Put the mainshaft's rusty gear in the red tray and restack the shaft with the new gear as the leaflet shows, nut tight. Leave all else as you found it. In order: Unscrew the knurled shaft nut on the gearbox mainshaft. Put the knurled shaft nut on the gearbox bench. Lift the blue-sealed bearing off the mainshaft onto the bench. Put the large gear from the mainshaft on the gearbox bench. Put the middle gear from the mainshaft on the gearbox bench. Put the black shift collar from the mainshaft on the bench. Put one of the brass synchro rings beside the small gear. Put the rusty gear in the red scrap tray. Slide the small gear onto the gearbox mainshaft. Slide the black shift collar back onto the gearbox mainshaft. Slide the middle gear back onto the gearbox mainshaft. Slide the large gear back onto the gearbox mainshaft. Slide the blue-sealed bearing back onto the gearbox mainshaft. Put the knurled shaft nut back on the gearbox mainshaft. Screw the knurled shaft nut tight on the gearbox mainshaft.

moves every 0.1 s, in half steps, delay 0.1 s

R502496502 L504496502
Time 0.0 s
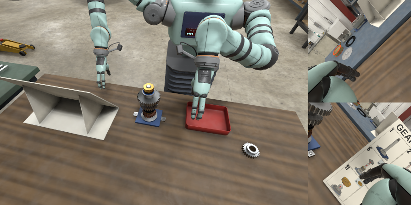C549 R444623390500600500487500401081t513490603i518589604m503590605e444523461 L533590324500600500513500599081t513510603i518411604m503411605e601577369

R502490502 L504488504
R504474504e495488509 L502472504e495478508
R504456504498500500500e490478517 L504456504498500500500e492462515
R501446506e490466513 L503446506e492454517
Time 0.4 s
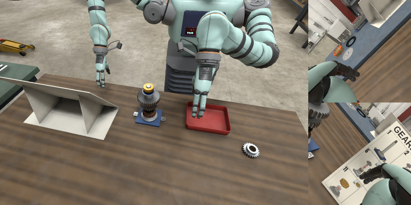C549 R445619389500600500487500401081t513490603i518589604m503590605e444522462 L533586324500600500513500599081t513510603i518411604m503411605e601575370

R501448506e495464508 L503448506e490456517
R502456502e491472505 L502458502e490462517
R504468500e483484506 L502472498e490472517
R502482500502500500500e477500509 L502484496e490486517
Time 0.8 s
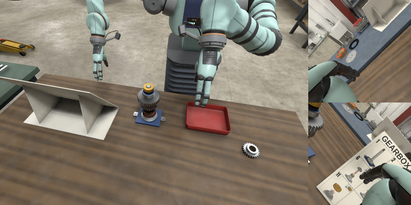C549 R445608390500600499487499401081t513490603i518589604m503590605e442513466 L533576325500600499513500599081t513510603i518411604m503411605e599564374

Re483508506 L502496500e491500511
R502498502 Le494506503
L504498502500500500500
hold
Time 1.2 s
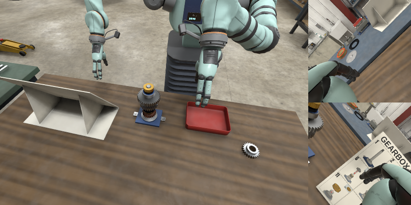C549 R444608390500600500487500401081t513490603i518589604m503590605e440514466 L533576324501600500513500599081t513510603i518411604m503411605e598564376

hold
R504484502
R504474502
R504474502
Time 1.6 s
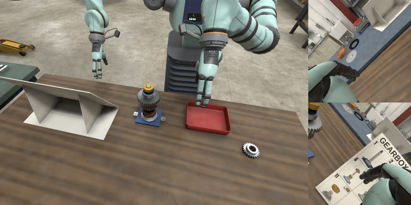C549 R444606390500600500487500401081t513490603i518589604m503590605e442511466 L533576324501600500513500599081t513510603i518411604m503411605e598564376

R504478502
R504484502
L502496502
hold
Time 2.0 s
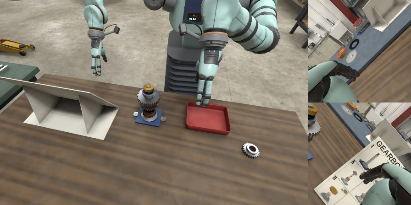C549 R445603390500600500487500401081t513490603i518589604m503590605e445508465 L533576324500600500513500599081t513510603i518411604m503411605e598564376

hold
hold
hold
R504494504
R505494507
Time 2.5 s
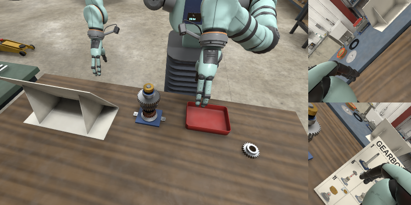C549 R445603390500600500487500401081t513490603i518589604m503590605e445507465 L533576324500600500513500599081t513510603i518411604m503411605e598564376

hold
hold
hold
B498495497
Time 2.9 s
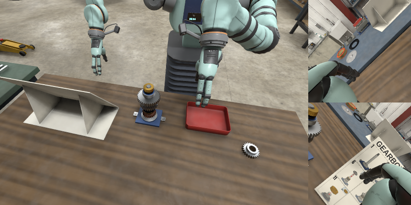C549 R445603390500600500487500401081t513490603i518589604m503590605e445507466 L533576324500600500513500599081t513510603i518411604m503411605e598564376

B493484488
R497496506 L497494506500500500500 B487470478
B482459471
B479454467
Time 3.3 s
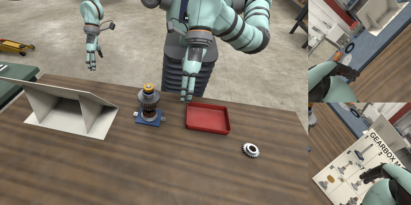C549 R431602403500600501481501402081t513490603i518589604m503590605e434507480 L515576332500600500519500598081t513510603i518411604m503411605e581564381

B478454466
B481460470
B487472479
L521500490 B494487490
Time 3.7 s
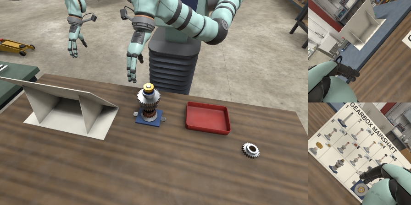C549 R407603428501600500473500404081t513490603i518589604m503590605e420507501 L485575350501600499527500596081t513510603i518411604m503411605e558564390

hold
hold
hold
hold
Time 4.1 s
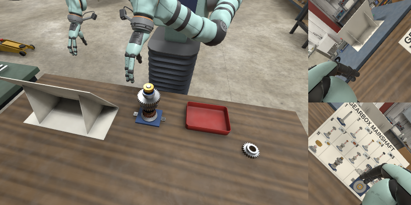C549 R410602426500600501473501404081t513490603i518589604m503590605e420507502 L487576348500600501527500596081t513510603i518411604m503411605e557564390

hold
hold
hold
hold
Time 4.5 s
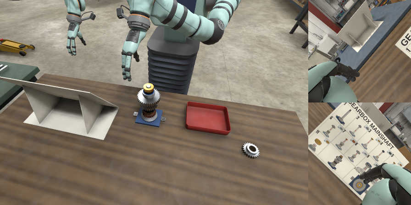C549 R408603428500600500473500404081t513490603i518589604m503590605e420507502 L485575350501600500528500596081t513510603i518411604m503411605e557564390

hold
hold
hold
Re493512509
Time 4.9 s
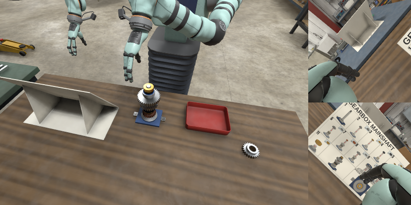C549 R408603427500600500473500404081t513490603i518589604m503590605e420507502 L486576349500600500527500596081t513510603i518411604m503411605e557564390

R504496500t500503501i500497501m500497500e486520517 L506498505t500497501i500503501m500503500
R519496490t500509501i500491501m500491500e483526512 L522502502500502502500t500495501i500505501m500505500e525506489
R535494478t500506501i500494501m500498500e479532506 L542510503502504504500m500505500e548514481
R554494466t500521503i500487502m500492500 L566522505505506509500t500495500i500505500m500505500e571536480
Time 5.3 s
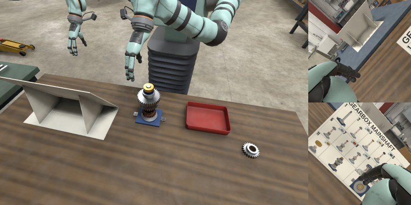C549 R411602425500600500473500404074t513496605i518582606m503584605e417512505 L489577350499600500529500596078t513506604i518416605m503415605e563566388

R568492453t500503500i500498500m500496500 L581526509507510511500t500495500i500505500m500505500
R575490446t500501499i500499499m500495500 L593530511509514513500t500494501i500503501m500502500
R575490446t500504500i500498500m500497500e436700479 L597532511510516517500t500479501i500513501m500507500
R576490446t501526498i499483500m500490500e461678439 L599534511512518517500t500494500i500503500m500502500e558538505
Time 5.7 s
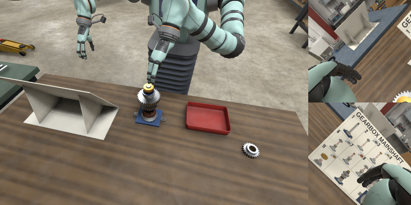C549 R426601414501600500472501404063t513503605i518578606m503579605e404541503 L508584352488599506538499592064t513497605i518422606m504420605e584579387

R583490441t500497500i500501500m500499500 L602534509512520517500t500484500i500510500m500506500e604562528
R586492437500498502500t500490499m500502500 L606538508510520521500t500511499i500493499m500498500
R588490437500496502500 L608538508512520521500i500494499m500498500
R583490441 L604536508512518519500t500512499
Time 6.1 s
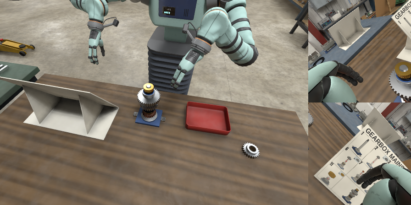C549 R445600400500600501474501404063t513502605i518578606m503578605e404564480 L529592354475596516552499586061t513496605i518423606m504421605e607593395

R579490444 L600534509510516517500e572544554
R579490444 L589530510507514513500e559536551
R579492442498498500500 L575526510505510509500e547524544
R579492440 L556518506505506507500
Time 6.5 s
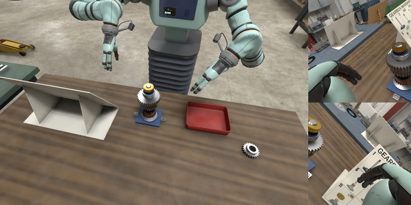C549 R462598386500600500474500403066t513500605i518579606m503578605e412570456 L548599356468592524560500580068t513501605i518421605m503420605e621601406

R579490442 L536510504
R579490442 L518504502502502500500
R579492442498498500500
R579496442
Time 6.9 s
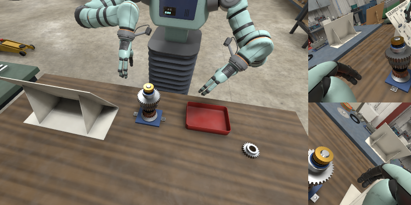C549 R480597373499600500475500403066t513500605i518579606m503578605e426570437 L553601356466590526562500579068t513501605i518421605m503420605e624601409

R575502444 L500498504
R568510451
R557520460
R535530474
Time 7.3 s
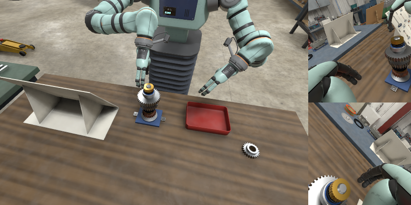C549 R496600361499600501476500403066t513500605i518579606m503579605e441571426 L553601356467590526562500579068t513501605i518421605m503420605e624601409

R518536486
R504536496
R498528502
R498514504
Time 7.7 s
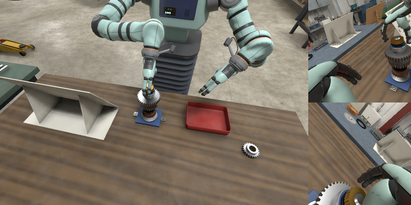C549 R498607359500600500476500403066t513500605i518579606m503579605e444575426 L553601356467590526562500579068t513501605i518421605m503420605e624601409

hold
hold
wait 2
R498498502
R494498503 L498494504
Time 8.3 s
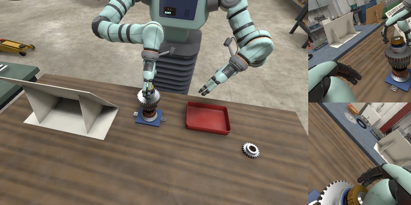C549 R498608359500600500476500403066t513500605i518579606m503579605e444576426 L553601356467590526562500579068t513501605i518421605m503420605e624601409

L497492506
hold
hold
R498490504m500499500
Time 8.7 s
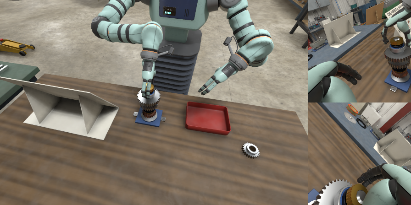C549 R498608359500600500476500403066t513500605i518579606m503579605e444576426 L553601356467590526562500579068t513501605i518421605m503420605e624601409

R496482504t500505500i500495500m500493500
R496486504t500510500i500490500m500488500
R498494504500492500500t500510500i500490500m500488500
R498496504502458500500t500510500i500490500m500488500
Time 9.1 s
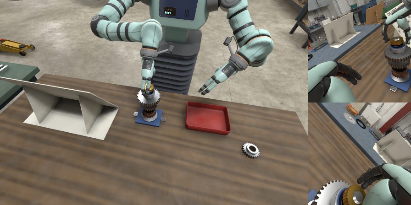C549 R497606359500600500476500403052t513506605i518572606m503570605e443575427 L553601356467590526562500579068t513501605i518421605m503420605e624601409

R498496504502420500500t500509500i500489500m500488500
R498498504500402500500t500509500i500488500m500488500
R500498504498400498500t500510499i500486499m500500499e478514520
R502498504500398498500t500505499i500494499m501497499
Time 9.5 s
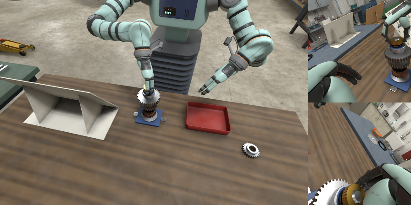C549 R497606359499600501535501406035t514514605i518563606m503560607e436576431 L553601356467590526562500579068t513501605i518421605m503420605e624601408

R502498504500398498500t499519495i500483495m501493497
R498496502500398498500t498532489i499477492m501487496
R498496502500404498500t496536486i499475490m501485494 L498498502
R498496502500440498500t492534487
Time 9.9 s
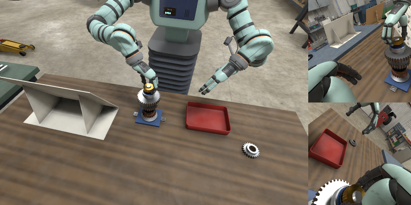C549 R497606359499600500590501456031t522517604i517561606m502560606e440575428 L553601357466590526562500579068t513501605i518421605m503420605e624601408

R498494502498478498500t491534487i500476491
Rt490534486m501487495
hold
R498498502
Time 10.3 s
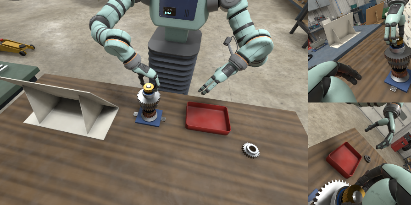C549 R497606360500600500596500472031t517516605i520559605m503561605e441575427 L553600357467591526562500579068t513501605i518421605m503420605e624601408

hold
hold
Rt499534487i497478492m501484495
Rt499530490i497481494m501487496
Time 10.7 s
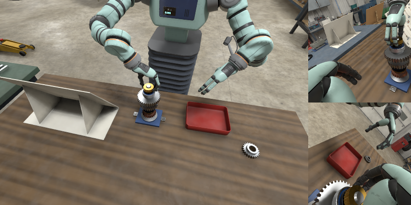C549 R497606360500600500596500472032t513516604i520559605m503561606e441575428 L553600357467591526562500579068t513501605i518421605m503420605e624601408

Rt499513497i499492498m500494498
Rt500499500i501500500m499500500
Rt500499500i501501500m500501500
Rt499499500i500501500m500502500
Rt499499500i500502500m500503500
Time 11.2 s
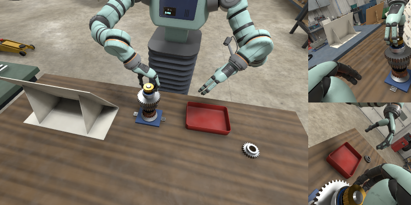C549 R497606360500600500596500472036t514513604i521561606m503563606e441575427 L553601356467590526562500579068t513501605i518421605m503420605e624601408

Rt499496500i499504500m500505500
Rt498492500i499510500m500509500
Rt499490500i498512500m500509500
Rt499494500i498508500
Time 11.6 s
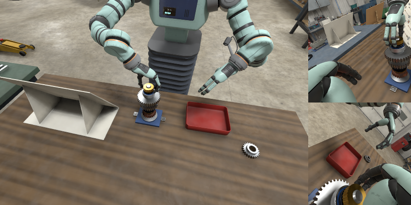C549 R497606360500600500596500472052t513506605i520570606m503571606e441575427 L553601356467590526562500579068t513501605i518421605m503420605e624601408

Rt500498500m501503500
Rt500501500
R502496500
R512496481500504500500
R525496459500508500500
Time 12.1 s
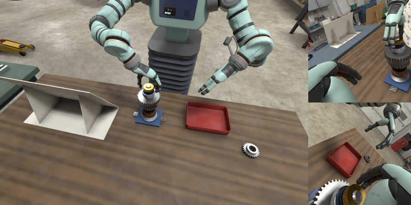C549 R498606359500600500596500472056t513505604i518574606m504574606e443575426 L553601357467591526562500579068t513501605i518421605m503420605e624601408

R537496460500512500500
R545496475500512500500
R546496499500512500500t501506501
R541496525498512500500t504507501
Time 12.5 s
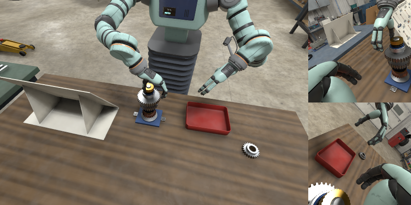C549 R505606351500600501594500465061t508500604i518574606m504574606e451573422 L553601356467591526562500579068t513501605i518421605m503420605e624601408

R523494543498512500500t508507501
R500496552500514500500t513502501
R471498543500514500500t512496501
R449500524500512500500t508491500
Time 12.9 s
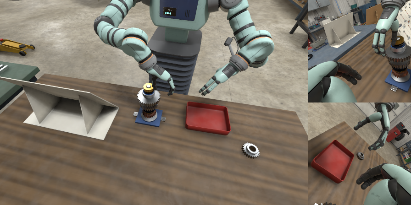C549 R509605359499600500590501457047t513514604i518574606m504574606e444575426 L554601356466590526562500579068t513501605i518421605m503420605e624601408

R446500498500512498500t503490500
R453500473500512498500t498490500
R477498457500512500500t496493500
R501496452500512500500
